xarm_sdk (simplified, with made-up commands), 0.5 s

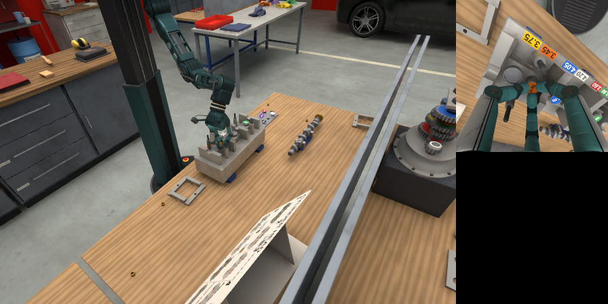R 478 -374 150, 2 7 -100, 28 96 7, 13, tips 0 -14 150, 14 8 151, -12 7 151. Base. Camera 791 -1145 799, -26 72 -65, 95 30 -6
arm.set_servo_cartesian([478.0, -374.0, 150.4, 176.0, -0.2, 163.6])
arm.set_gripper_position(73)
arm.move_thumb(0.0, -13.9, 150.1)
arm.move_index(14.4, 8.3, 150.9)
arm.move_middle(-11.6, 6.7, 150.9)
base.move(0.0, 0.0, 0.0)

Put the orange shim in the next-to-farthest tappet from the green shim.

arm.set_servo_cartesian([478.0, -374.0, 150.5, 176.0, -0.3, 163.7])
arm.set_gripper_position(250)
arm.move_thumb(0.0, -29.4, 152.4)
arm.move_index(25.3, 14.3, 152.2)
arm.move_middle(-28.8, 16.5, 152.9)
